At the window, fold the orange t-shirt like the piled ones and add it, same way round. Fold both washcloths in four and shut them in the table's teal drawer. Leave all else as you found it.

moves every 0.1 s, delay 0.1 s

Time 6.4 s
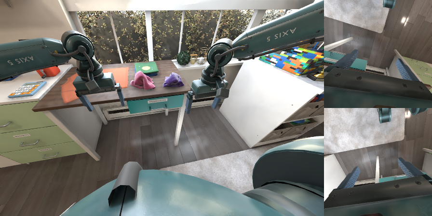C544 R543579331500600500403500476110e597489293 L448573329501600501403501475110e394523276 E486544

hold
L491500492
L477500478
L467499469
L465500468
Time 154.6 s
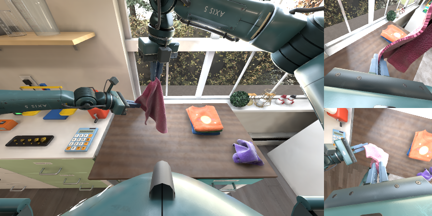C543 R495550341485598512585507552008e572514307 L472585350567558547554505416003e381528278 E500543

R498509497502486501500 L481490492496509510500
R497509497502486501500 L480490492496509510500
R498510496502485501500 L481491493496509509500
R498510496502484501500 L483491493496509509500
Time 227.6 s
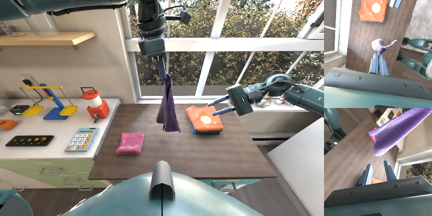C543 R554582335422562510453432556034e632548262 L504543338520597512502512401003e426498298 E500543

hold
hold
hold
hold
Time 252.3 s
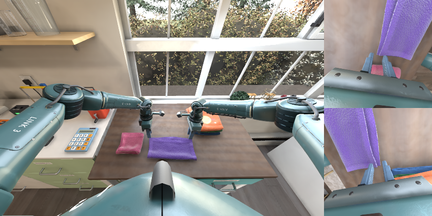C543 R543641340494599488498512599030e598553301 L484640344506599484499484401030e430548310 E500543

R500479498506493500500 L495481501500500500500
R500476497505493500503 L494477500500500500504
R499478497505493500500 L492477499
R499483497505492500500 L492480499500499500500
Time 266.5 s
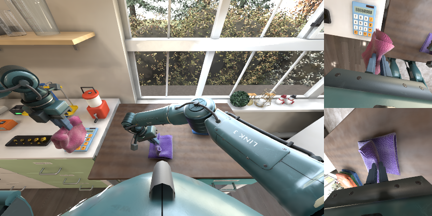C543 R495638327552585500415552504007e531557305 L406589317500600500600500495013e369533251 E500543

hold
hold
hold
hold
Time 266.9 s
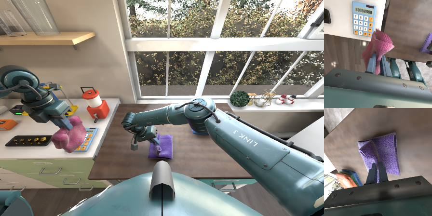C543 R495638327552585500415552504007e531557305 L406589317500600500600500495013e369533251 E500543

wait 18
R498504500500500501500
R495507500500500502500
R494507500500500503500
R495505501500500504503
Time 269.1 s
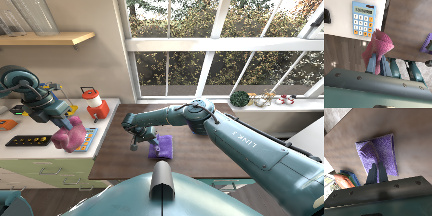C543 R494640327550586500414550504007e530558304 L406589317500600500600500495013e369533251 E500543

R496502501500500504500
R496500500500500503508
R496499500500500503500
R496499500500500504509
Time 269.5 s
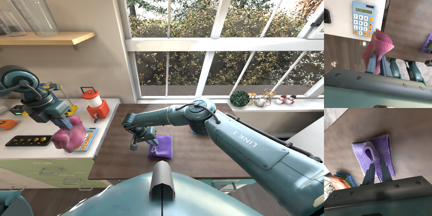C543 R492641327545589500411545504019e531558305 L406589317500600500600500495013e369533251 E500543

R496499500500500504500
R496500501500500504500
R493501501500500506500
R489501501500500508500
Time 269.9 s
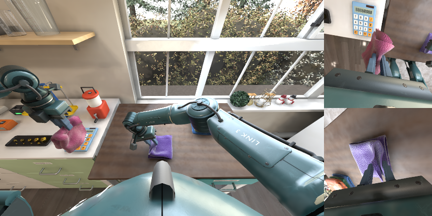C543 R490641327540592500408540504028e533558305 L406589317500600500600500495013e369533251 E500543

R486500500500500509500
R484500500500500509500
R484501501500500509500
R484501501500500509500
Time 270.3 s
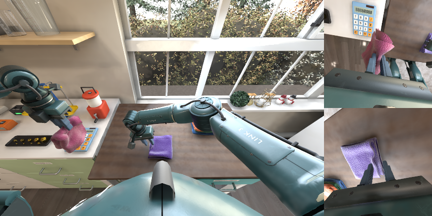C543 R483641327526597500403526504028e535557306 L406589317500600500600500495013e369533251 E500543

R487501501500500509500
R491500500500500509503
R495495500500500507500
R499488500500500505500
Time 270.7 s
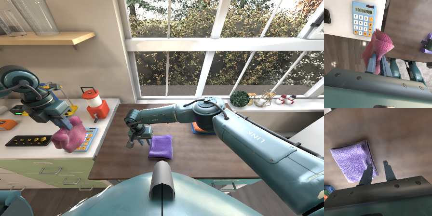C543 R479641327514599500401514503031e539557307 L406589317500600500600500495013e369533251 E500543

R500481500500500504500
R501477500500500505505
R502477500500500505500
R503479500500501504500
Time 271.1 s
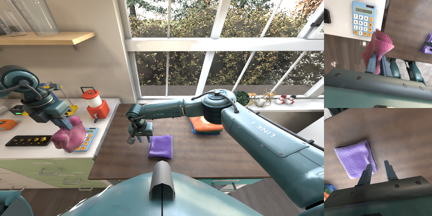C543 R479633327508600500400508503036e543553310 L406589317500600500600500495013e369533251 E500543

R504483499501503503500
R506487499501505502503
R510489498501507501500
R513490497501507500500
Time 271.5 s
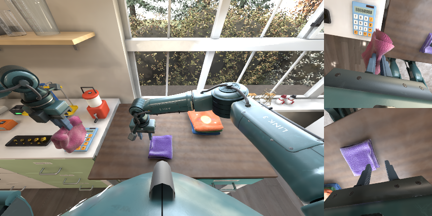C543 R481626327504600501400503509039e550549311 L406589317500600500600500495013e369533251 E500543

R516490496502507500500
R519491495501507501503
R523491494501507501500
R526491493501506501500
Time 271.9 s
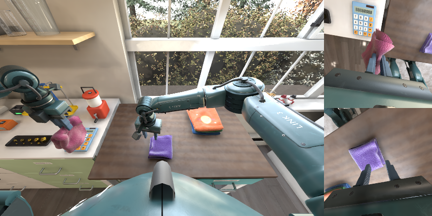C543 R490621325502600503402502521042e561544312 L406589317500600500600500495013e369533251 E500543

R529492492502506501500
R531492491502507501503
R534493490501507501500
R536494490501507500500e536489493
